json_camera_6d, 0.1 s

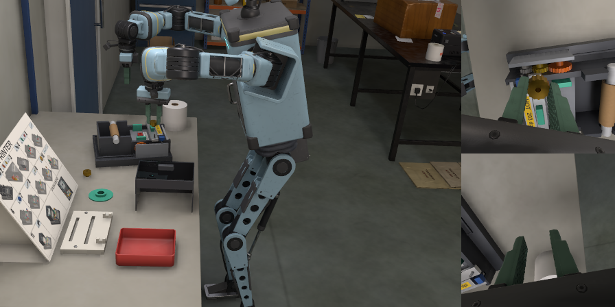R -428 -306 2290, -7 90 44, -5 -44 89, 30. L -278 -119 1993, -7 90 44, -99 -10 6, 25. Base. Camera 959, 7 -90 -44
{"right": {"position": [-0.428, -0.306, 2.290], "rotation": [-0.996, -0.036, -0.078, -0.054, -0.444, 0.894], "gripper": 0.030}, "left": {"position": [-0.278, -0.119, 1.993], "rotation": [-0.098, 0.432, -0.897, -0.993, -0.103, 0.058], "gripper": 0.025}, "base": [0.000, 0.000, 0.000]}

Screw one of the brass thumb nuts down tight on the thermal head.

{"right": {"position": [-0.428, -0.305, 2.288], "rotation": [-0.996, -0.035, -0.079, -0.055, -0.446, 0.893], "gripper": 0.030}, "left": {"position": [-0.278, -0.118, 1.991], "rotation": [-0.098, 0.434, -0.895, -0.993, -0.104, 0.058], "gripper": 0.000}, "base": [-0.011, -0.008, -0.052]}
